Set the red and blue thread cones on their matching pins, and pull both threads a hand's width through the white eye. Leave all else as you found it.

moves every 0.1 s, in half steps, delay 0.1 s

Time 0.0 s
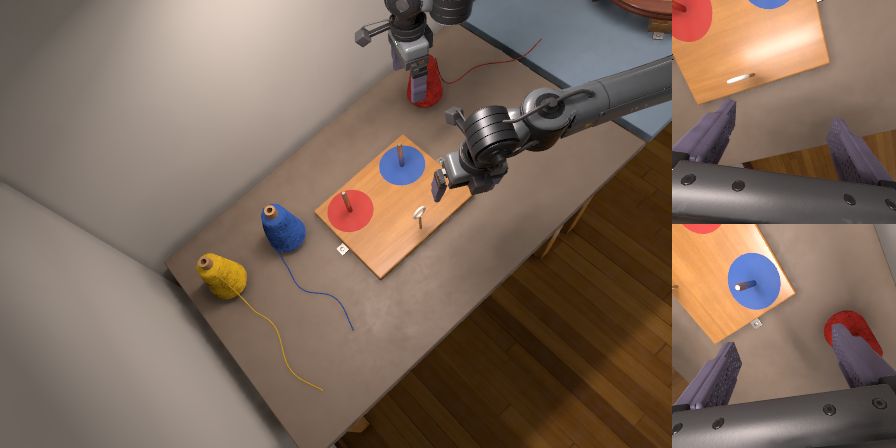C564 R497712424495599490466508594094e558660483 L519718361485598510596512523094e615662378

hold
B500504499
B499514496
B498527493
B497540490
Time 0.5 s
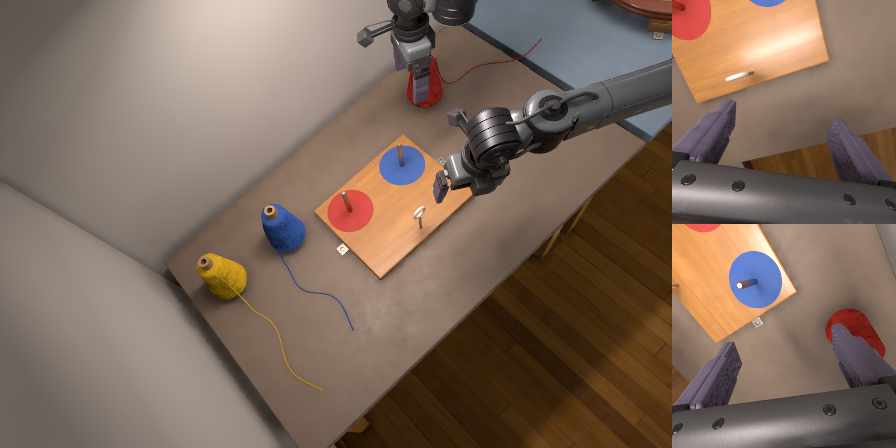C564 R499712422495599490467508594094e560660481 L521718359485598510597513522094e617662376

B496550487
B496557485
B496560485
B496560485
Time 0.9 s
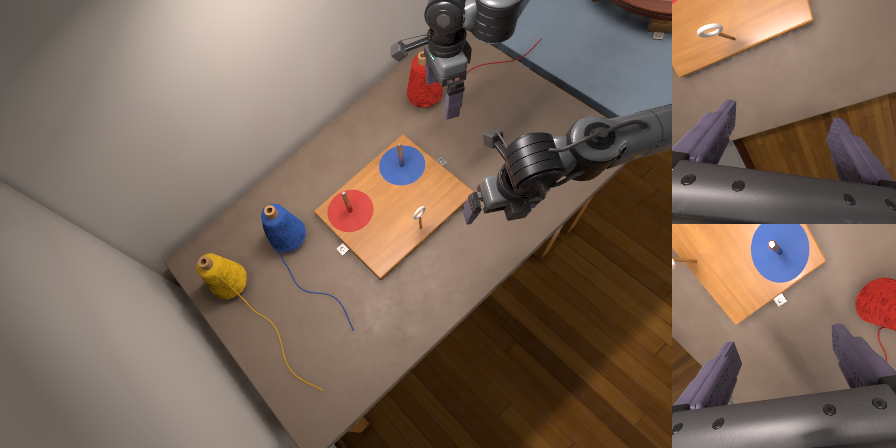C564 R516712409495599490470508595094e578660468 L535718346486598510598512518094e630662360

B496556485
B497549487
B497539490
B498527493
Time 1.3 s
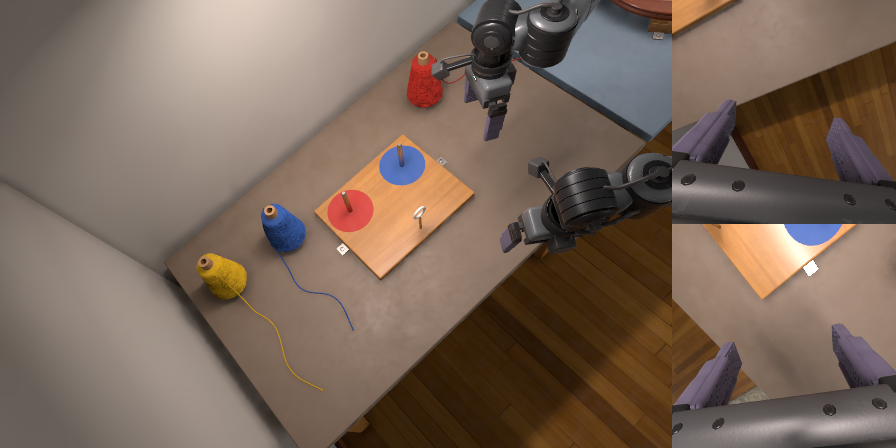C564 R531713397495599490474508596094e597660451 L548718332486598511598512515094e645662341

B499513496
hold
hold
hold
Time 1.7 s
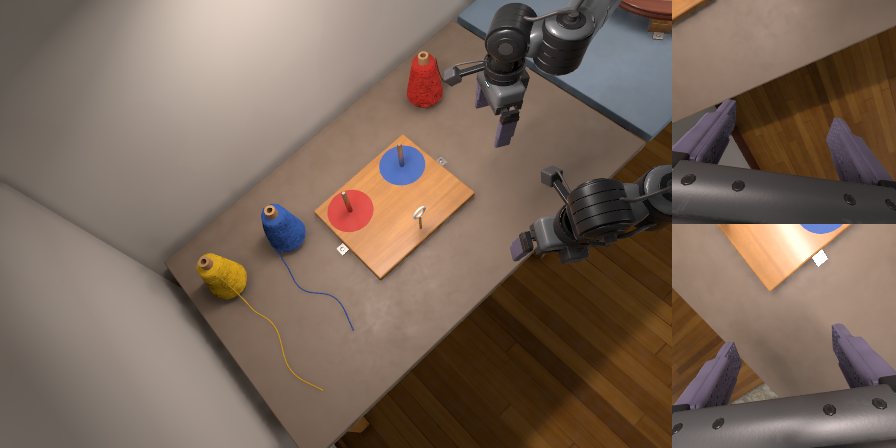C564 R536712393494599491476508597094e603660446 L552718328486598511598513513094e649662335

hold
hold
hold
R499500504501490503500 L506500489497498509500
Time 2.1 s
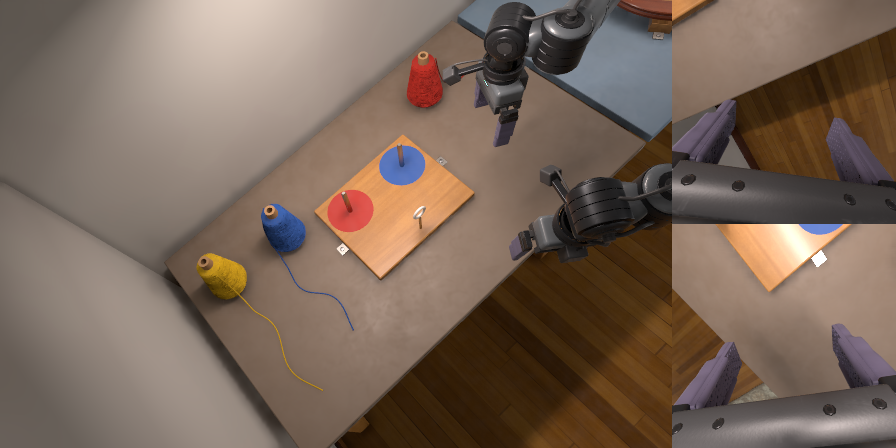C564 R536712393494599491475508597094e603660446 L552718328486598511598512513094e649662335

R497502509502476505500 L510500476494496519500
R497504514506462506500 L521500463490496528500
R494506517509450510500 L523498451486494540500
R492506523511438510500 L525498445485492544500
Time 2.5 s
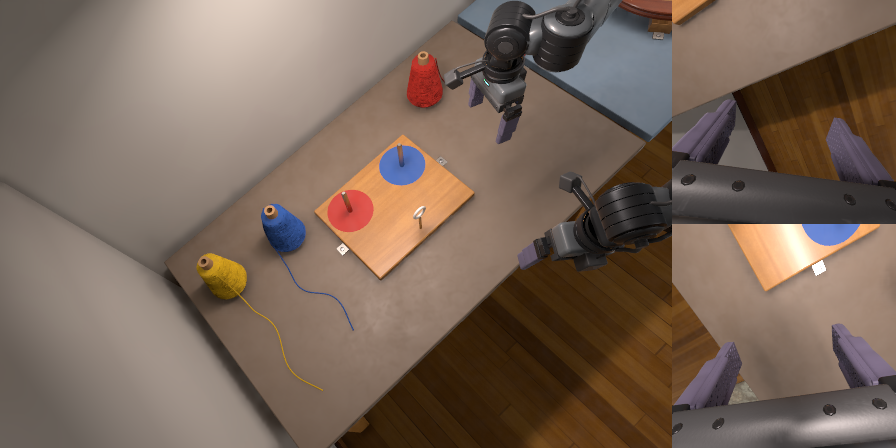C564 R535713395492599493454503589094e605659446 L554718322469595505594530515094e658663335

R495506526511432510500 L526496448486494542500e590490495
R491506527513432511500 L521494458488496534500e572488495
R492506525516432510500 L514494471492496525500
R488504528516432510500 L505498487495496513500
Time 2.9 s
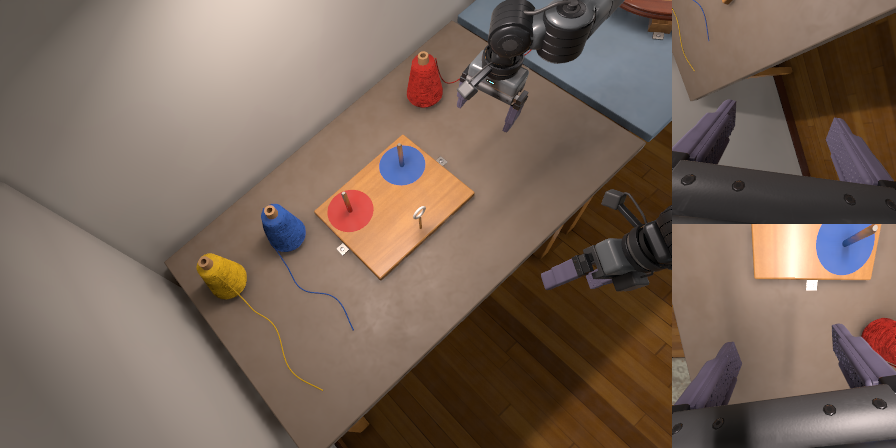C564 R534714400488599496421493560094e612657446 L559717312446584495583554514094e677661335

R488504528516432510500 L501500496
R492506523516432508500 L501500498
R492506525519432506500
R491506527520432505500
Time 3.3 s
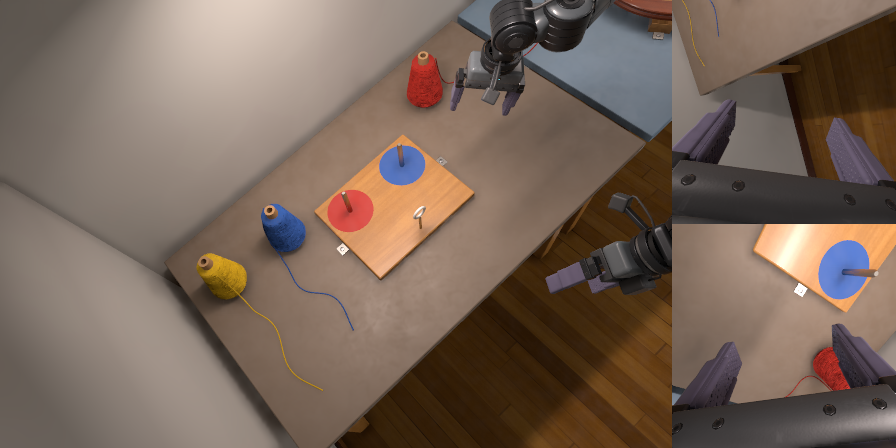C564 R531716406481598501402481503094e615655451 L560717310441580492579560515094e680660335

R491506527520432505500
R492506525520432505500
R492504525522434503500
R491504527525434502500
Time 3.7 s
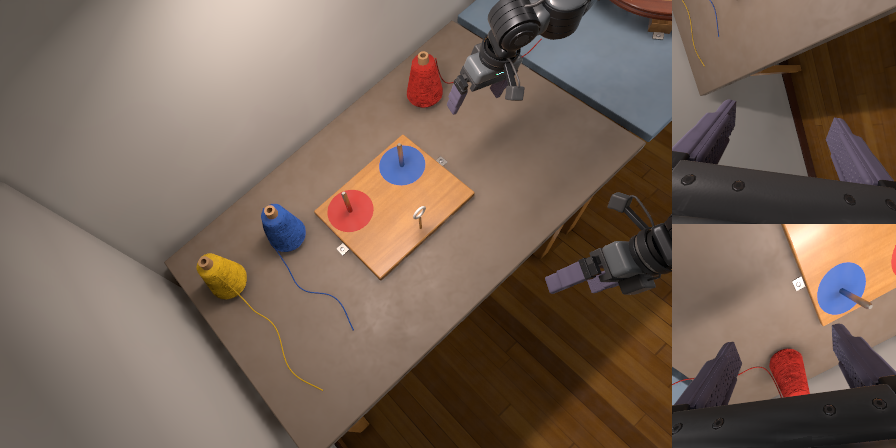C564 R529717412476597506415482451094e615652458 L560717310441580492579559515094e680660335

R491506527525434502500e469478561
R492506525523434501500e468476557
R492506525525434500500
R491504527526434498500
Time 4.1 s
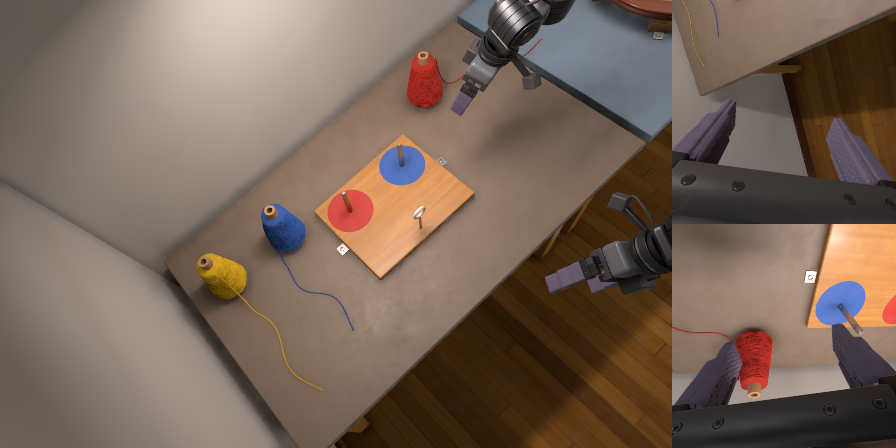C564 R527718418470595510451494413094e607647472 L560717310441580492579559515094e680661335

R492504525526436498500
R492506523528436497500
R491506527530436498500
R489504526530438498500
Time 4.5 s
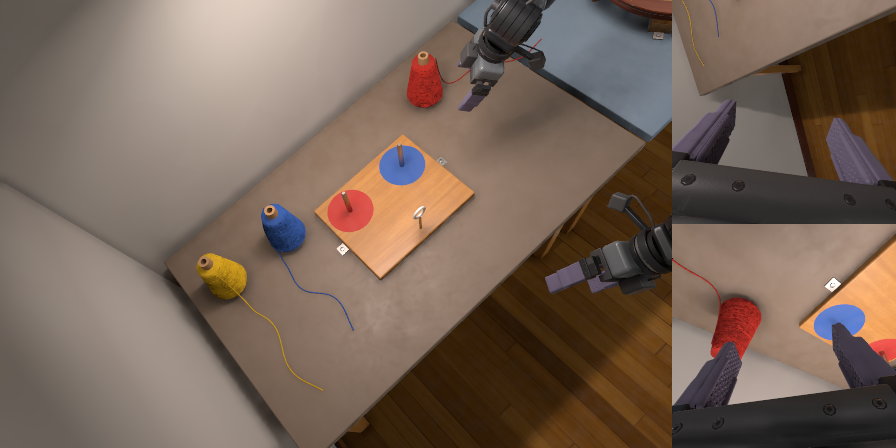C564 R525719423465593515499515401094e594639485 L560717311441580492579559515094e680661335

R492506525531438496500
R492506523532438494500
R492504525532438492500
R492504525534438493500
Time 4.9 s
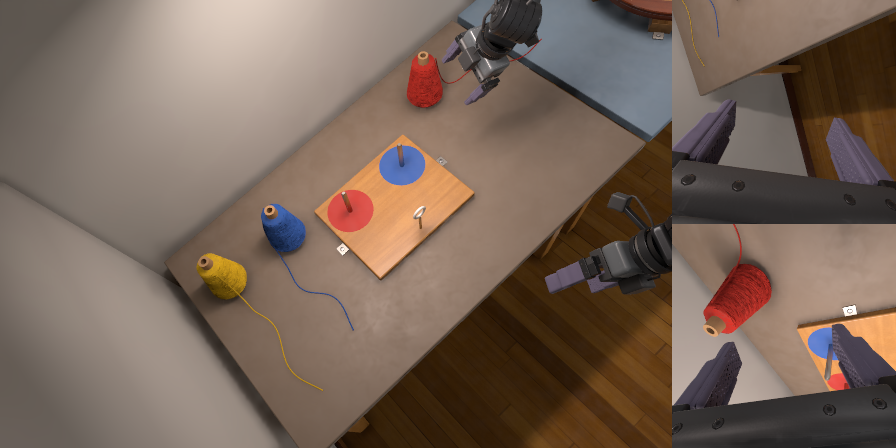C564 R523721429460590519545537419094e575629493 L560717310441580492579559515094e680661335

R492506523534438493500
R492506525535440491500
R494506525537440491500
R494504525537442491500
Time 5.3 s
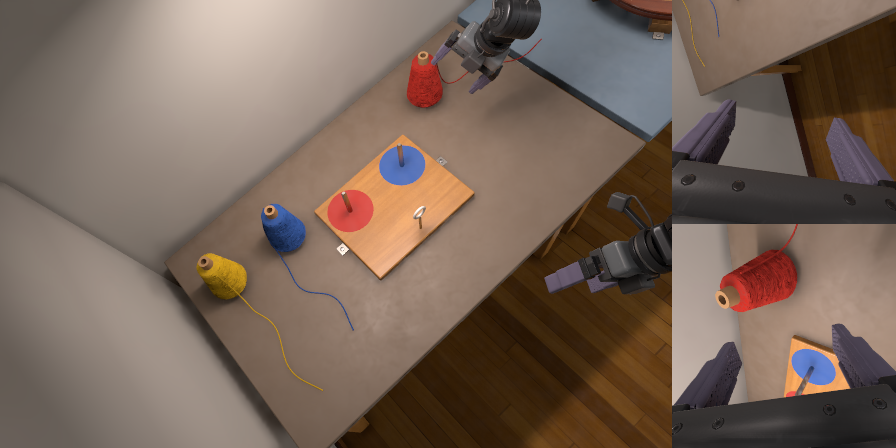C564 R522721434456587522574549455094e558620494 L560717311441580492579559515094e680661335

R491504527537442490500
R494506525540442488500
R494506525540442488500
R492506525541444486500
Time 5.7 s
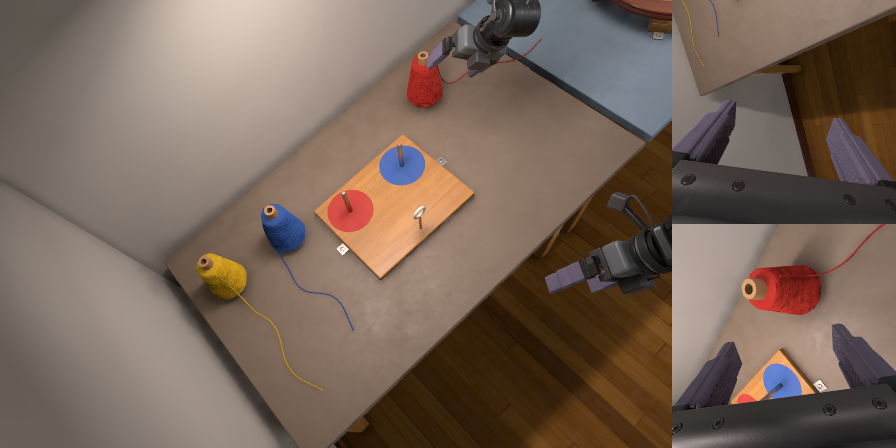C564 R520723440451583527587547514094e545614490 L560717311441580492579559515094e680661335

R494506525541444486500
R494504525542444487500
R492504525542446487500
R492506523541450486500
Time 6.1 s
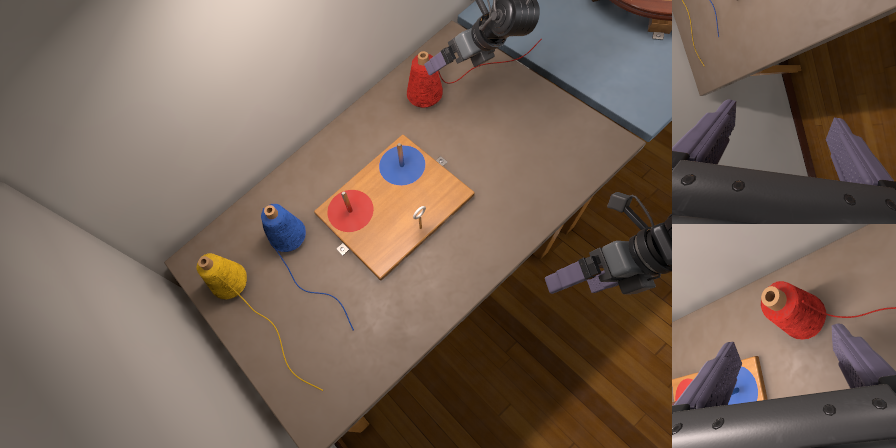C564 R518724445447579530577530557094e539612487 L560717311441580492579559515094e680661335

R495504520536456487500
R497502514527468490500
R497502509519478494500
R498502506512488496500
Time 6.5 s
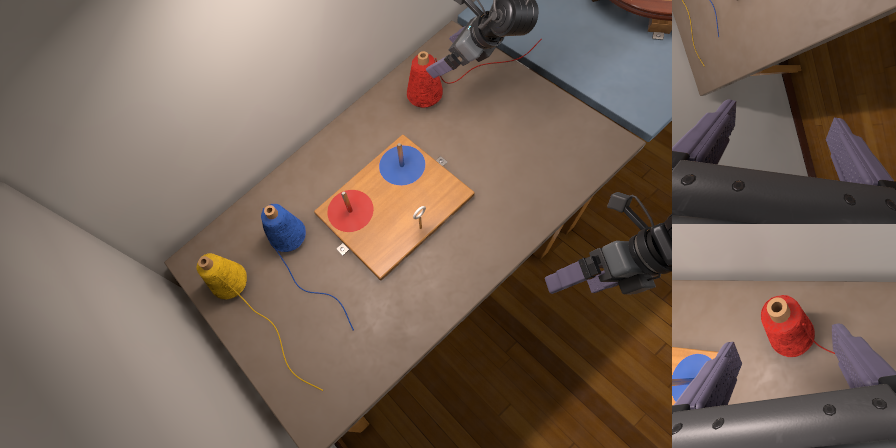C564 R516724450443576533553503584094e535611484 L560717311441580492579559515094e680661335

hold
hold
hold
R492512506
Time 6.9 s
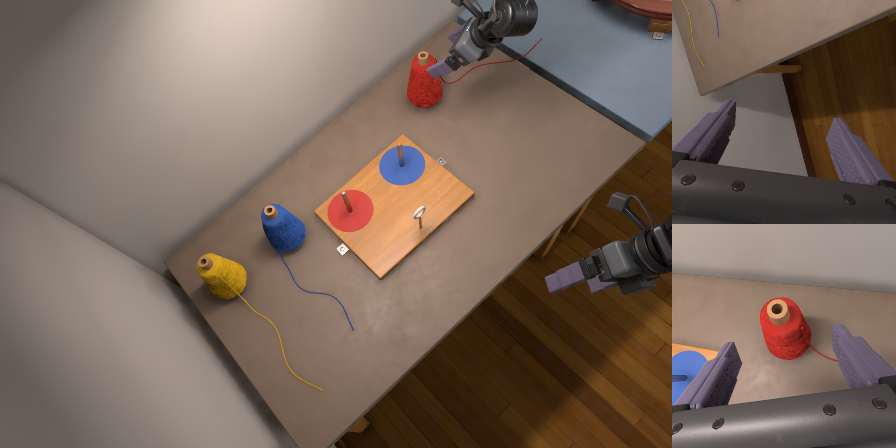C564 R516725450443575534550499586094e535611484 L560717311441580492579559515094e680661335

R480528510
R467546516497500501500
R457556521
R456558523
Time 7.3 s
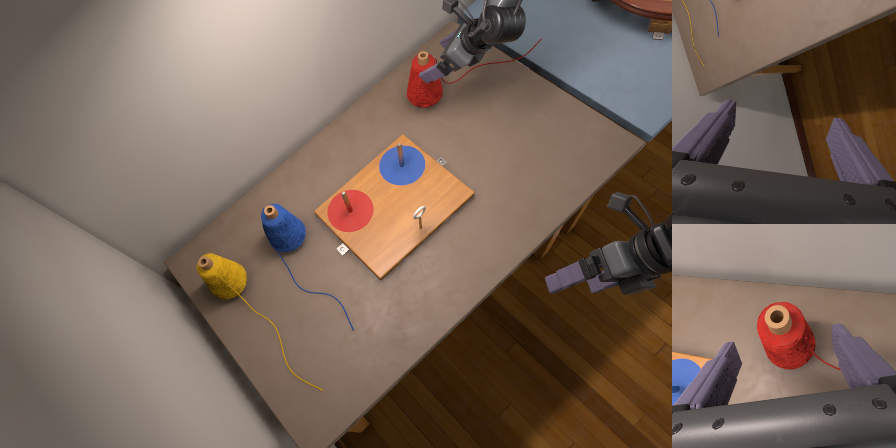C564 R511732453443575533551501586094e536614483 L560717310441580492579559515094e680661335

R461550523
R471538518
R479528512
R489514507
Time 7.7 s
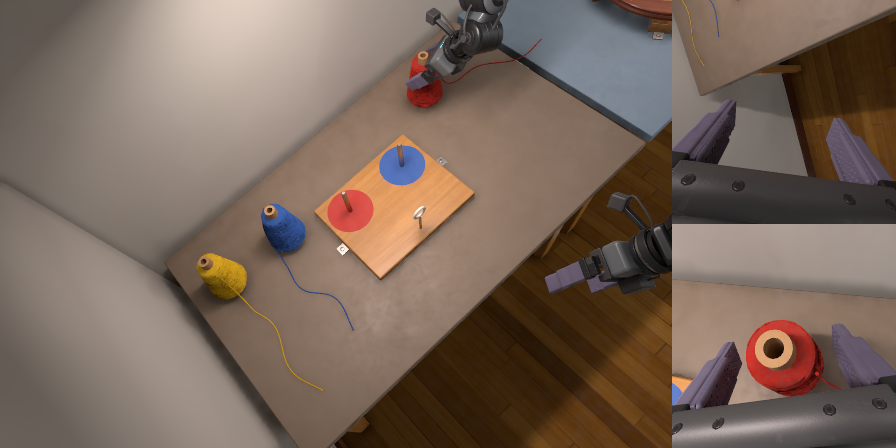C564 R503742457443575533551501586094e537620480 L560717311441580492579559515094e680661335

R497504501
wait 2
R500500500500500500460
R500500500500500500460
R500500500500500500460
hold
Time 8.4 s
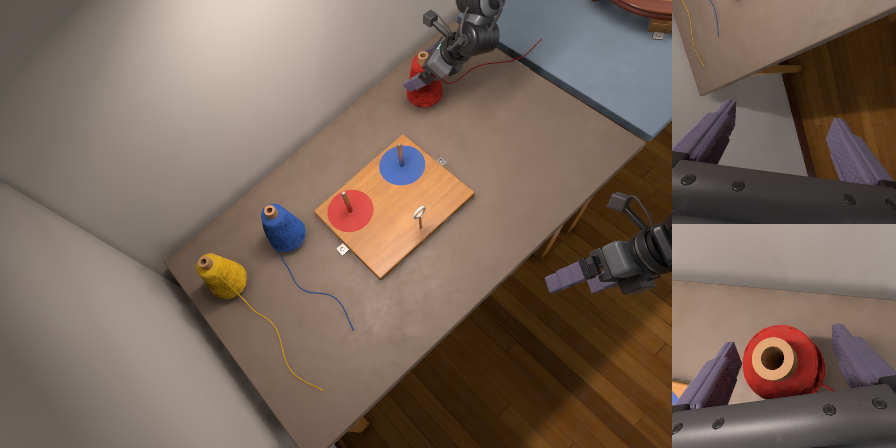C564 R502744458443575533551501586094e537621479 L560717311441580492579559515094e680661335

R500500500500500500460
R500500500500500500460
R502496501500500500490
R500482500500500500490
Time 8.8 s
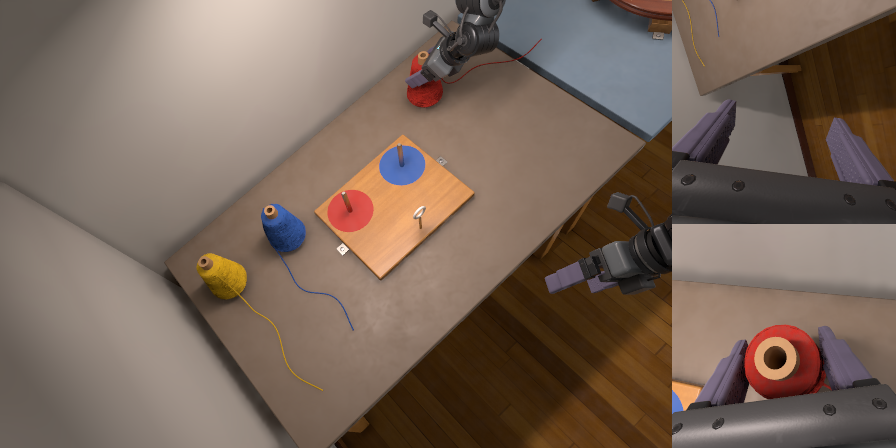C564 R502744458443575533551501586069e537621479 L560717310441580492579559515094e680661335

R496462499500500500490
R491438497
R486418493
R472406484500492500500
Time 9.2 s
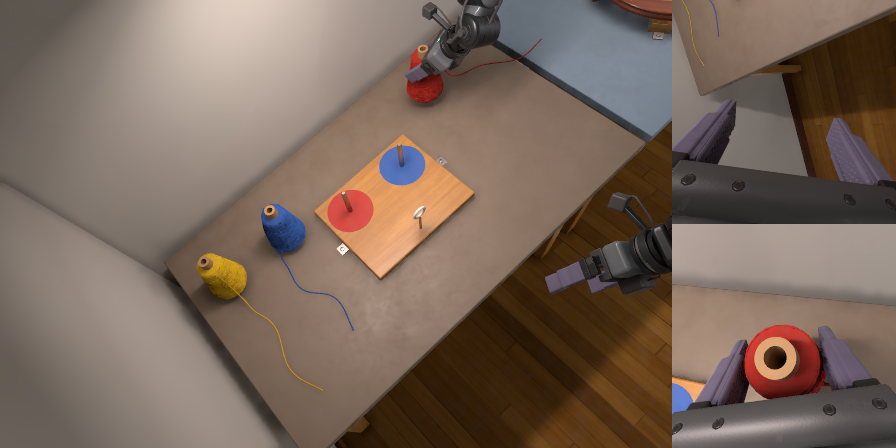C564 R501736457443575533550501586069e536615483 L560717310441580492579559515094e680661335

R458404475500484500500
R440412465500478500500
R427428454499472502500
R419456447499466502500
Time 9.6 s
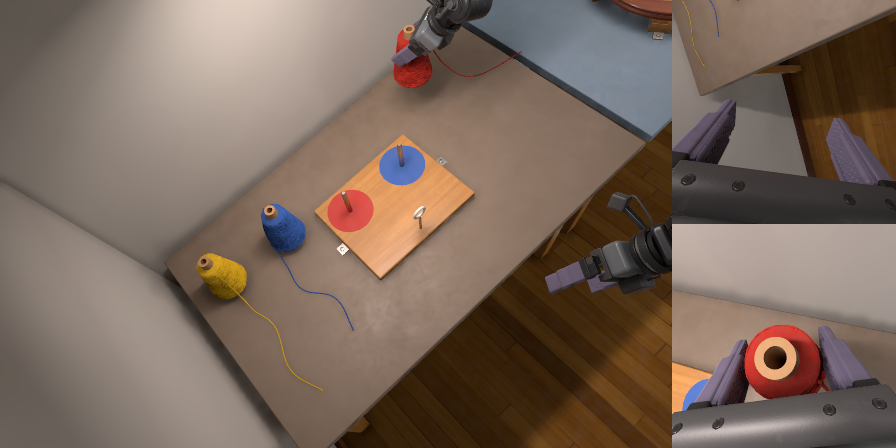C564 R493716452440576526541501591069e534599488 L560717311441580492579559515094e680661335

R416482444500462500500
R418494444500462500500
R421496446500462500500
R428498446500462500500
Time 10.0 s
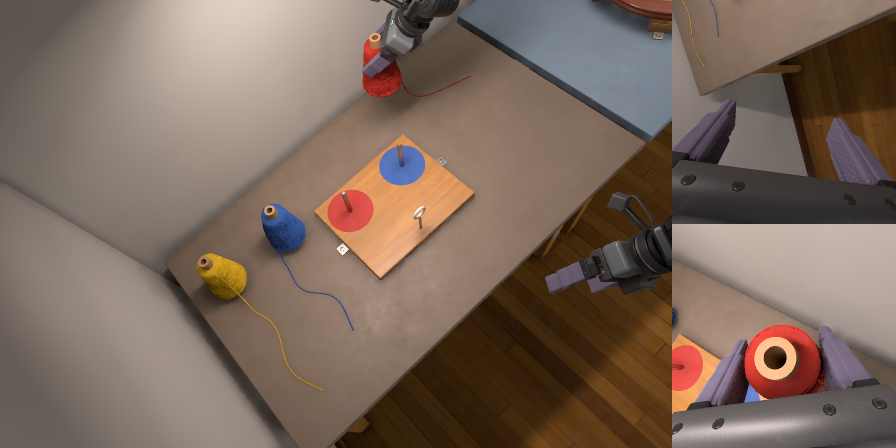C564 R477710441435576511518501598069e532598487 L560717311441580492579559515094e680661335

R431498443500464500500
R433498435499464502500e481518475
R438498428499462502500
R451496416500462500500
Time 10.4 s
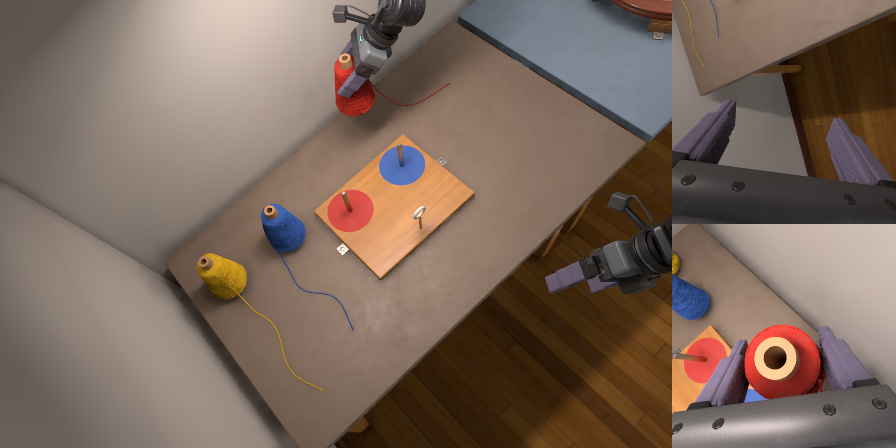C564 R459710427435575490486501599069e529602483 L560717311441580492579559515094e680661335

R468498402500464500500
R487498390500468500500
R501498384500474500500
R508498384500482500500
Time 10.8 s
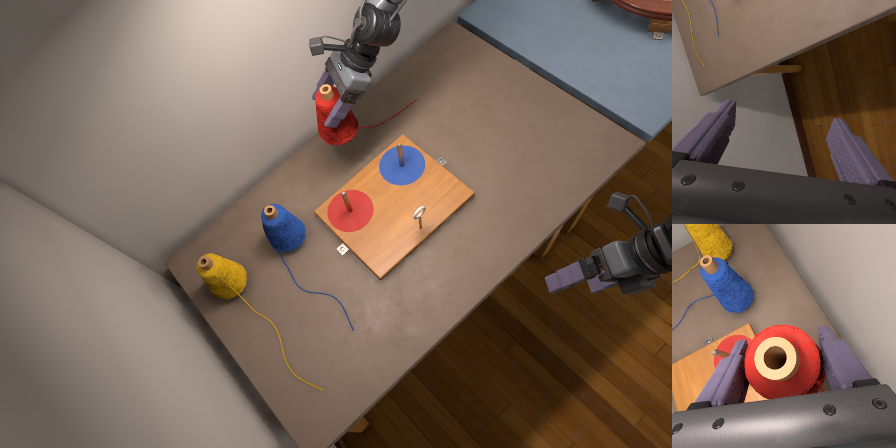C564 R451710406440575473460501591069e525608474 L560717311441580492579559515094e680661335

R509498387500488500500
R507502399
R504506415
R503514442
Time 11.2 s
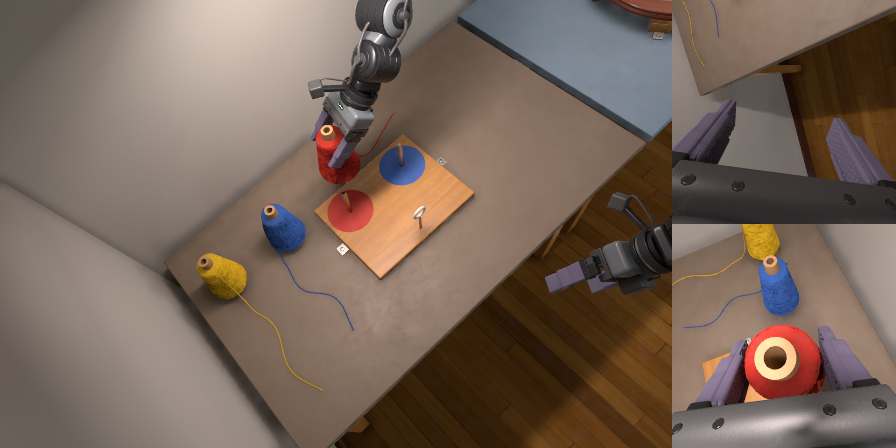C564 R453710381443575467451500587069e521616462 L560717310441580492579559515094e680661335

R503520467
R502514488
hold
hold
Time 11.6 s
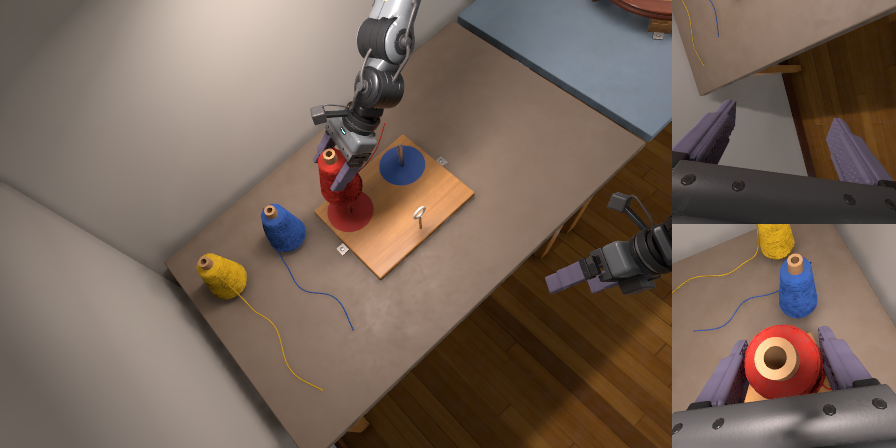C564 R454714372443575467451500587069e520621455 L560717310441580492579559515094e680661335

hold
hold
hold
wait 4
R499506497
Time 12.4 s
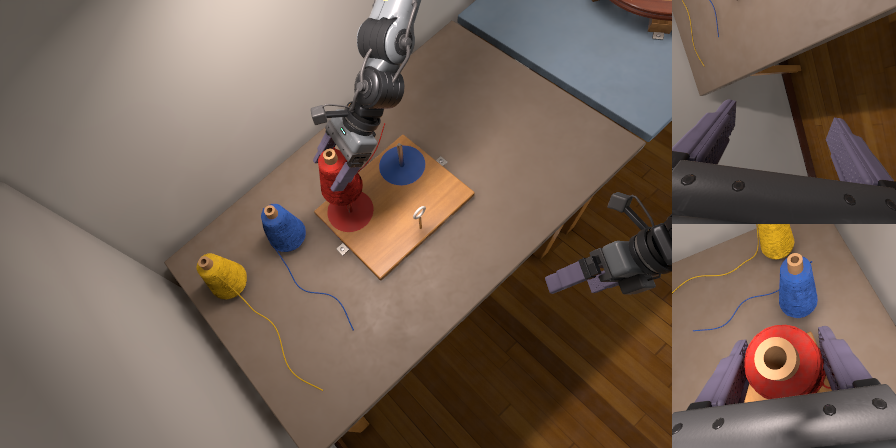C564 R454714372443575467451500587069e520621455 L560717311441580492579559515094e680661335

R498516495
R499520496
R500516500497500501500
R499508502
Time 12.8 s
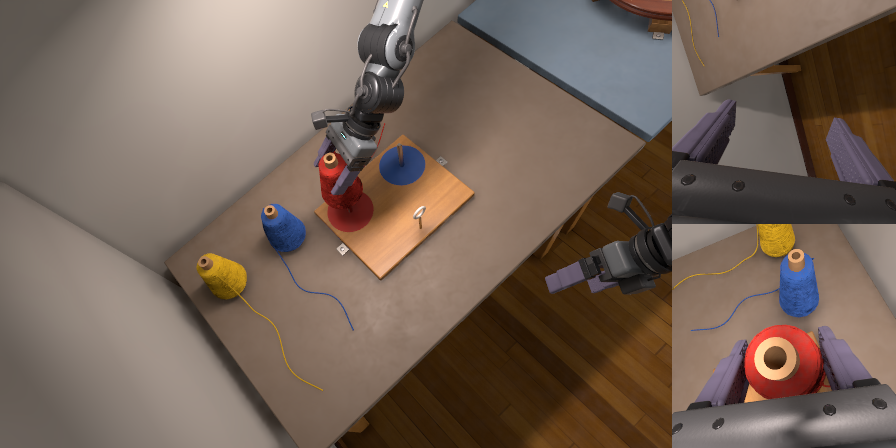C564 R453717371443575467451500587069e520622453 L560717310441580492579559515094e680661335

R499502502
hold
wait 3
R498496499
hold
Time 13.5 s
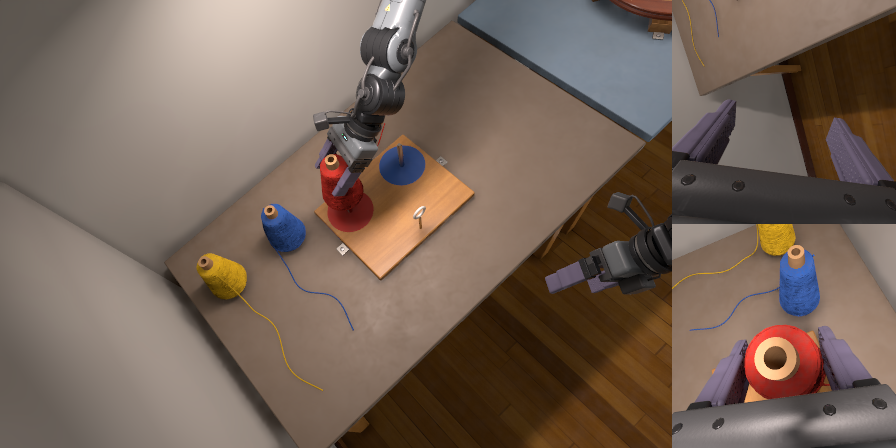C564 R453718372443575467451501587069e521623453 L560717311441580492579559515094e680661335

R497496501
hold
R497498501
R497498501502500501500
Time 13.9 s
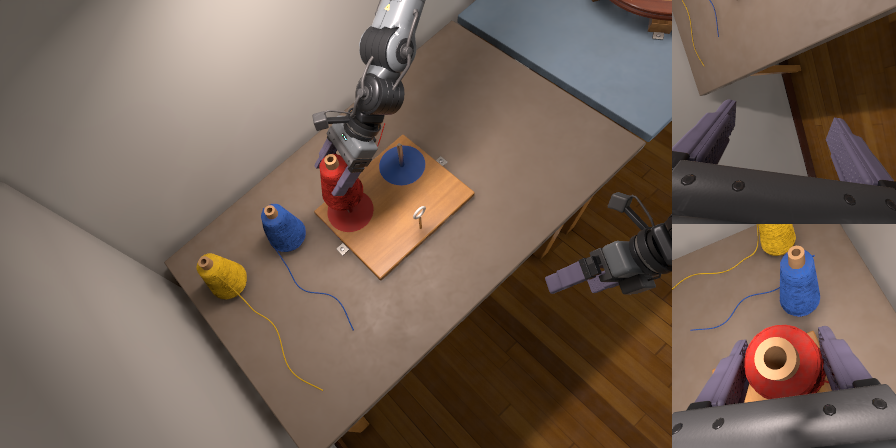C564 R453718372443575466451501587069e521623453 L560717311441580492579559515094e680661335

hold
hold
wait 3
R497516501
R497536501
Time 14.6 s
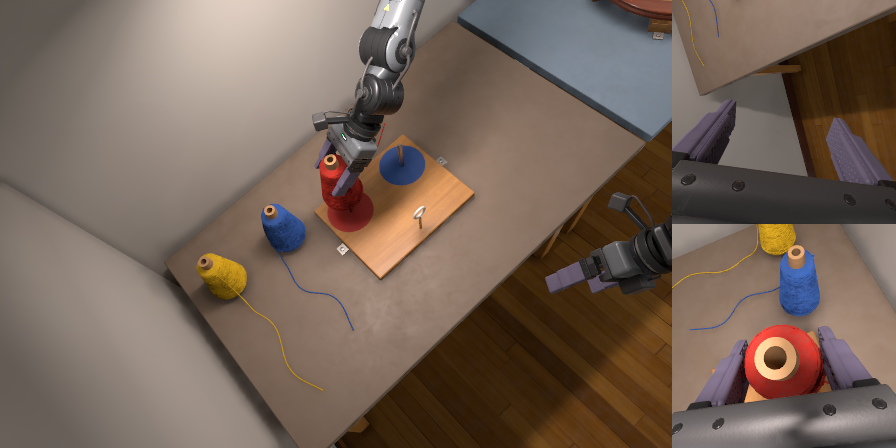C564 R453718372443575467451501587069e520623453 L560717310441580492579559515094e680661335

R502560501
R502574501
R501568503
R501562503
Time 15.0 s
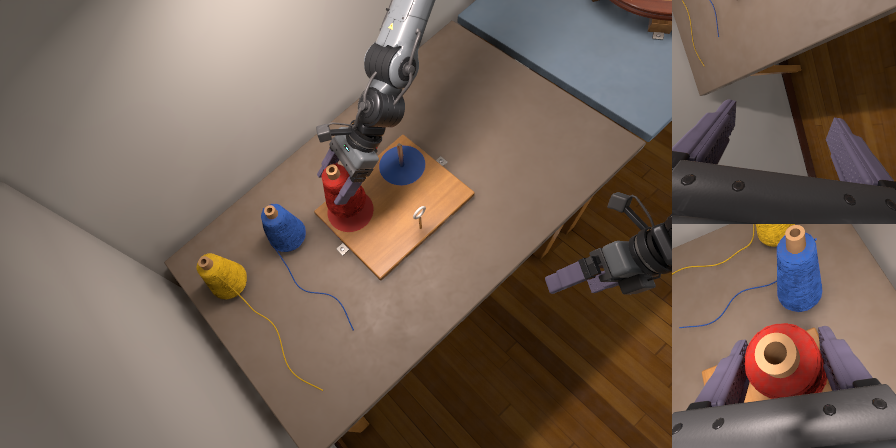C564 R453729371442575466451501587069e522629447 L560717311441580492579559515094e680661335

R499538502
R499522502
R499510502
hold
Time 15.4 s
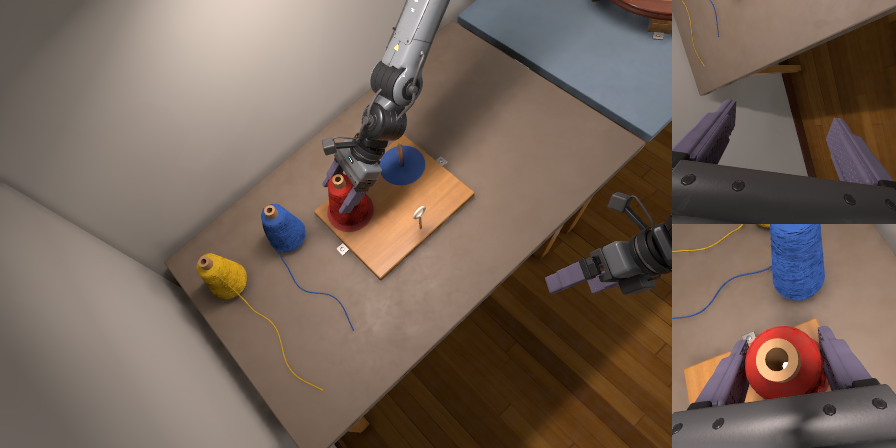C564 R453738371443575467451501587068e525634440 L560717310441580492579559515094e680661335

hold
hold
hold
R500498500
hold
hold
hold
R500500500500500500526
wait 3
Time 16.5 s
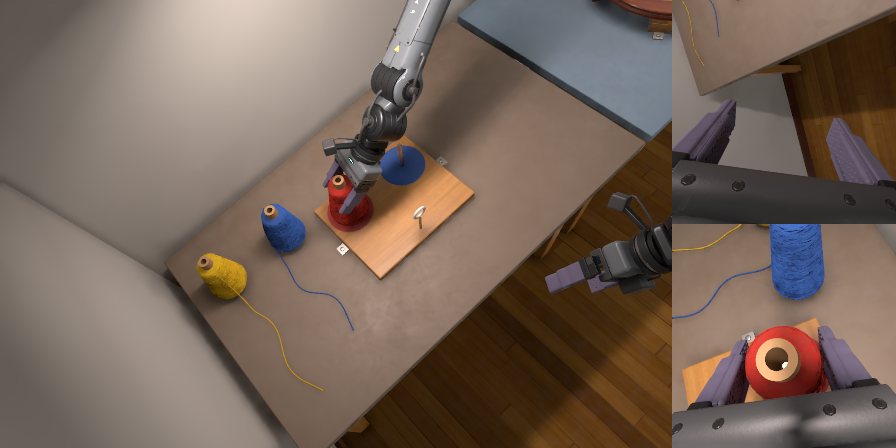C564 R453739371443575467451501587073e525634440 L560717311441580492579559515094e680661335

R500500500
hold
R503496503
R514486509
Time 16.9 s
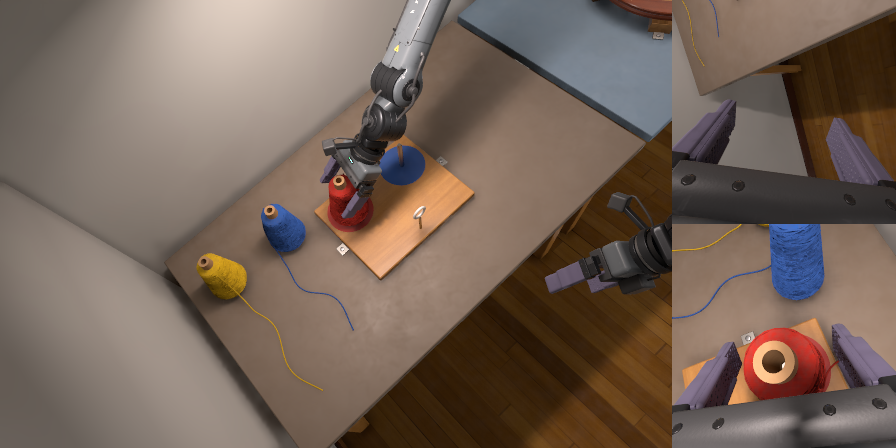C564 R453739371443575467451501587094e525634440 L560717310441580492579559515094e680661335

R524470517
R534448524
R532428524500502500500
R509414511499506502500
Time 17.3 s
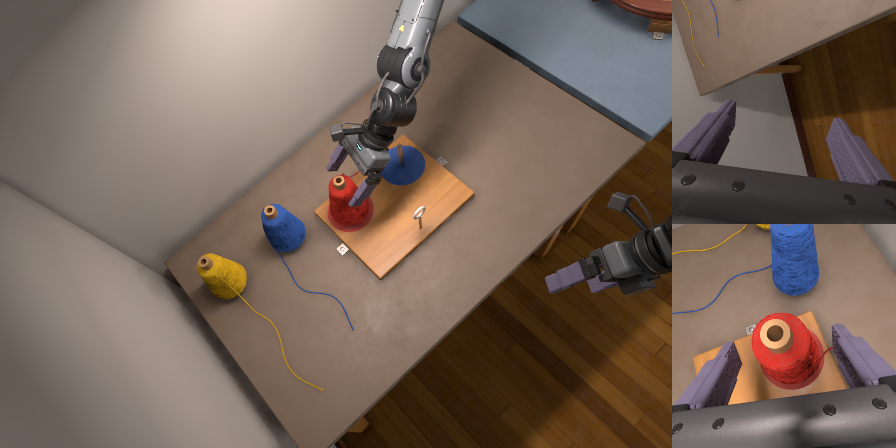C564 R459730375443575467451500587094e524629450 L560717311441580492579559515094e680661335

R478408497499508502500
R446410479497512501500
R425416472499514504500
R418420468499514504500
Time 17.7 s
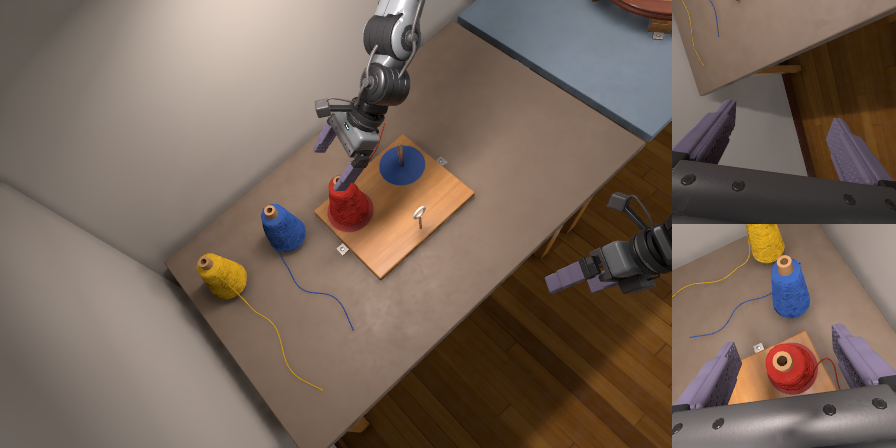C564 R452710374439574471458501591094e521621457 L560717311441580492579559515094e680661335

R422424469499514504500
R429428472499512504500
R440440477499510504500
R455456483499508504500
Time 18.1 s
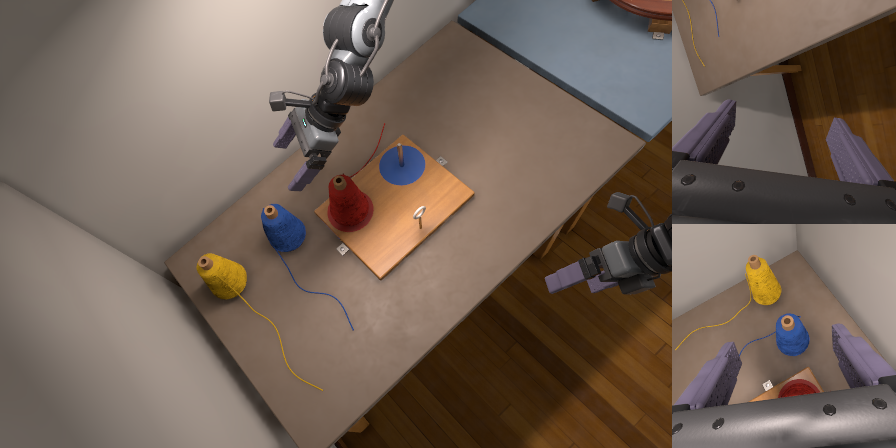C564 R437696368435572476466500594094e516618450 L560717310441580492579559515094e680661335

R472472488
R489488496500502500500
hold
hold
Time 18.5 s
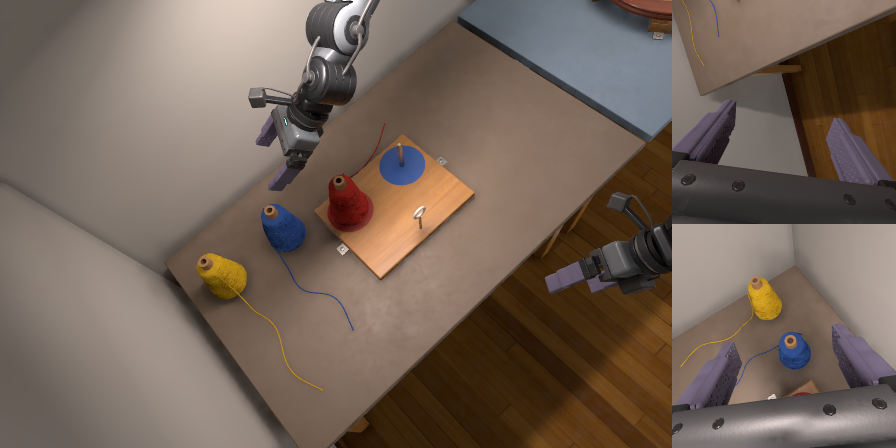C564 R430689365433571478470500595094e514617446 L560717311441580492579559515094e680661335

hold
hold
R500502500
R502502501
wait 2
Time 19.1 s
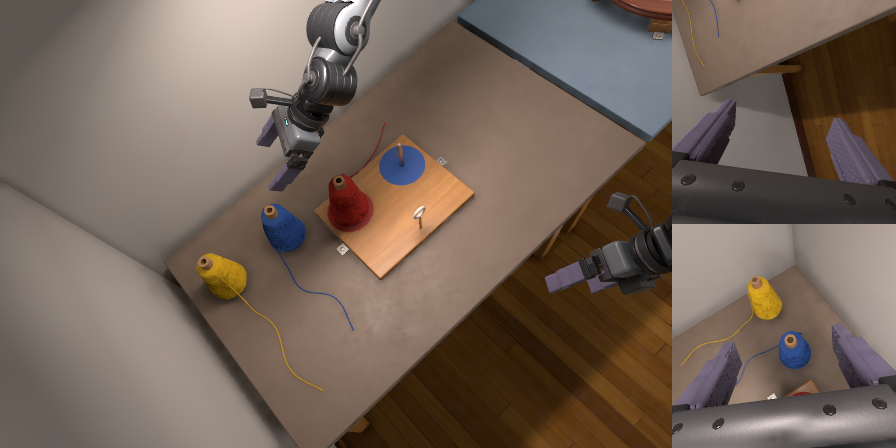C564 R431689365433571478470500595094e514617446 L560717311441580492579559515094e680661335

R500500500
hold
R500502500 L500502500
R500510500e498508499 L500510500e501510498
R500524500e498522499 L500522500e501524498
R500536500e500536500 L502536501e502536501
R500544500e501542498 L500544500e499540502
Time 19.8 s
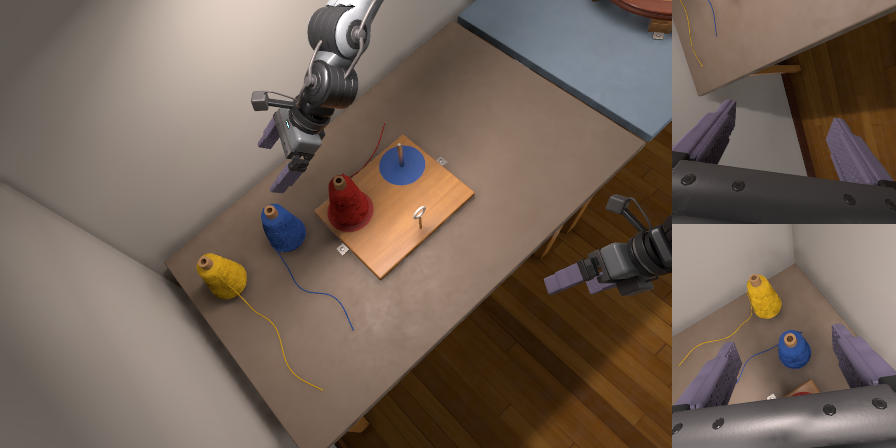C564 R431692365433571478470500595094e514619446 L560720310441580492579559515094e680663335

R500550500e501544498 L500550500e497540501
R500546500e501542498 L498546499e500540500
R500544500e500542500 L500544500e500540500
R500542500e500542500 L500542500e500540500
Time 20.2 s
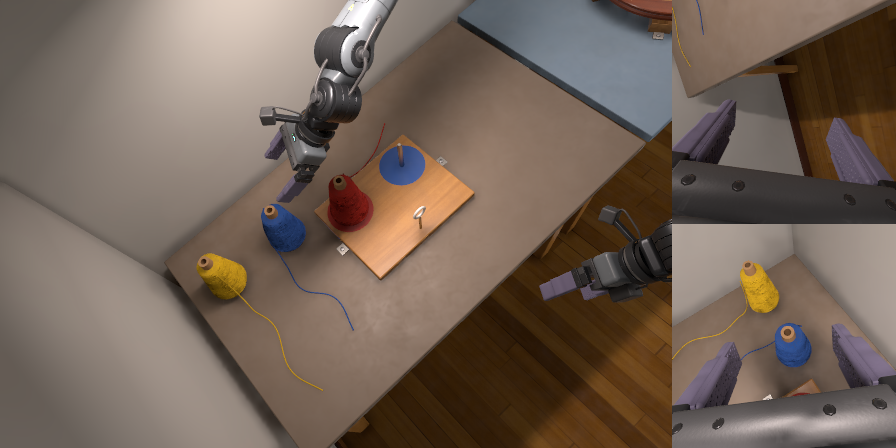C564 R431702365433571478470500595094e514628445 L560730310441580492579559515094e680672335

R500538500e499540502 L500536500e502540501
R501538498e500540500 L500538500e502540501
R500538500e500540500 L500540500e502540501
R500540500e499540502 L502540501e502540501
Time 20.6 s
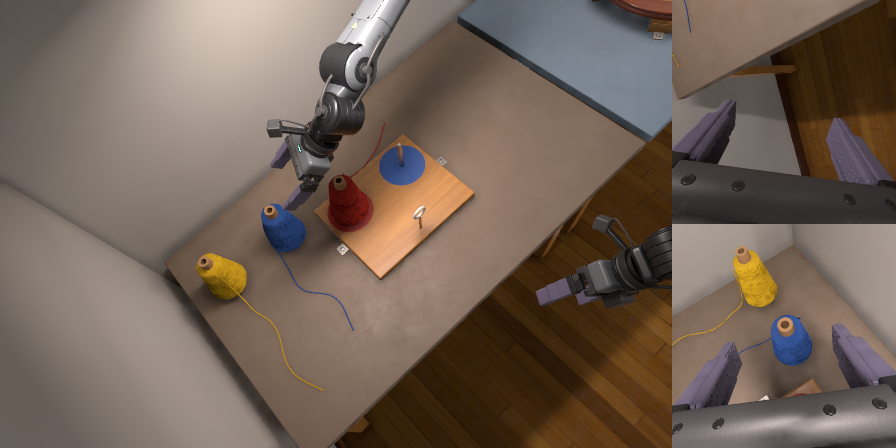C564 R431711365433571478470500595094e515637445 L560739311441580492579559515094e680681335

R500540500e500540500 L500540500e500540500
R500538500e500538500 L500540500e501540498
R500538500e499538502 L500538500e500540500
R500534500e499538502 L500534500e502540501
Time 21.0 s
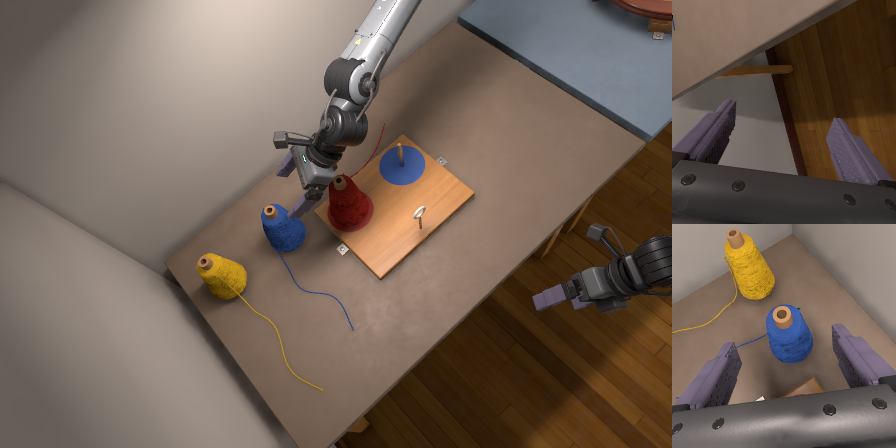C564 R431720365433571478470500595094e514646445 L560748311441580492579559515094e680690335

R500526500e499534504 L500524500e502538501
R500512500 L500512500
hold
hold
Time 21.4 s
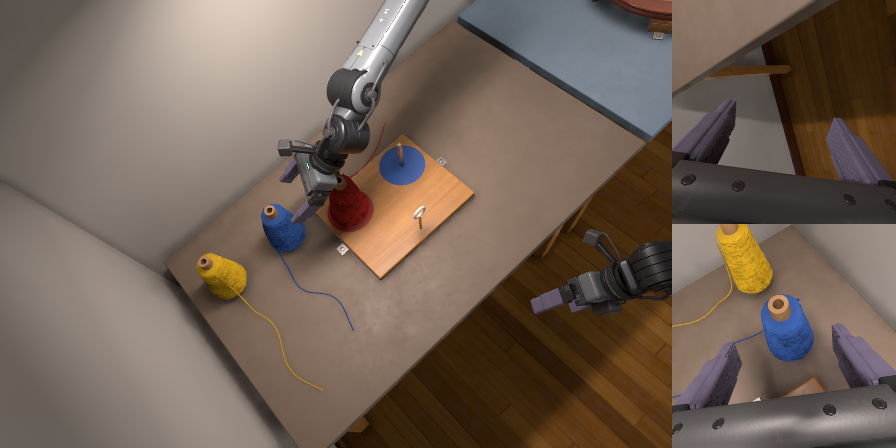C564 R431726365433571478470500595094e514653446 L560753311441580492579559515094e680697335

hold
hold
R489514496
R473526491
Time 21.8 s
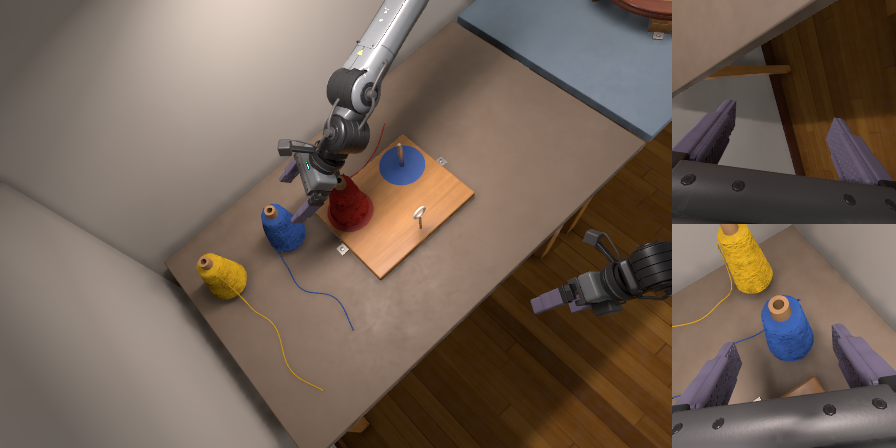C564 R431726365433571478470500595094e514653446 L560753311441580492579559515094e680697335

R460540486
R448552484
R447554482501500503500
R453548484
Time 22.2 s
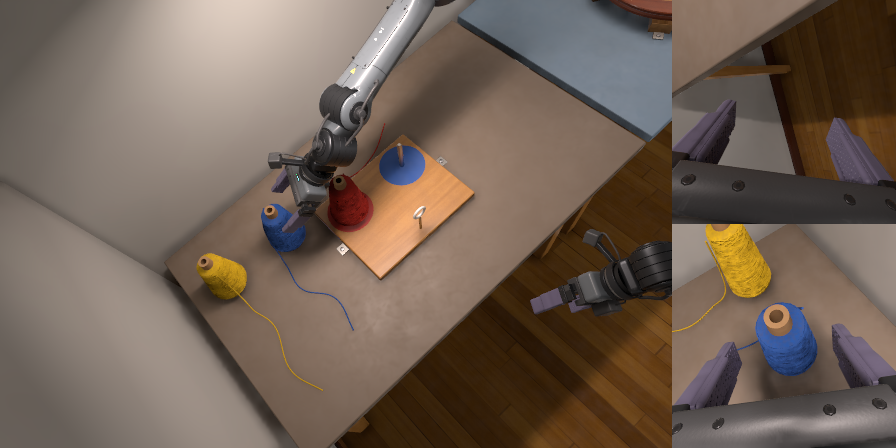C564 R423734363433571478469500595094e514656434 L560753311441580492579559515094e680697335

R464538488
R475526494
R488512498
hold
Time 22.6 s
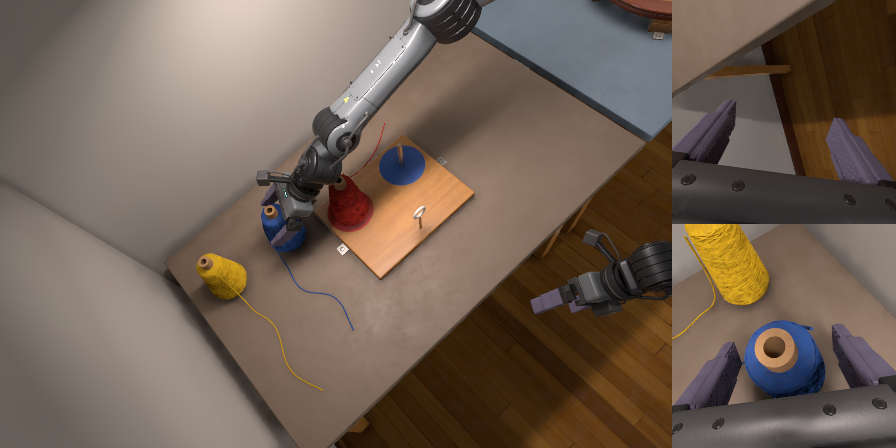C564 R414743360432570478469500595094e515659416 L560753310441580492579559515094e680697335

R499502502
L500500500
hold
hold
